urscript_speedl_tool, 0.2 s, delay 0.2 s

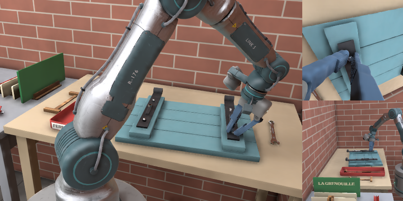R 286 461 827, -23 95 21, -73 -31 61, 12. Base. Camera 518, 2 41 91, 100 -4 0

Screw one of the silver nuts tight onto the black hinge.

speedl(in_tool([-0.010, -0.002, -0.001, 0.01, -0.57, 1.71]), a=5)
rq_move(231)
set_base([0.000, 0.000, 0.00])
